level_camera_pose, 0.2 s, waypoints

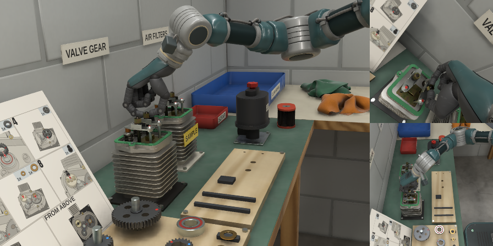R -96 246 910, 0 100 -1, -97 0 24, 2, tips 16 35 107, 20 58 109, 7 45 71, -10 41 64, -21 40 58. Base. Camera 1240, -1 28 96, 100 5 0
R476561478500600499403500524002t500500500i500500500m500500500r500500500l500500500 B500500500

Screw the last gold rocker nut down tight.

R476561477500600499403500524000t503502499i499497498m500500499
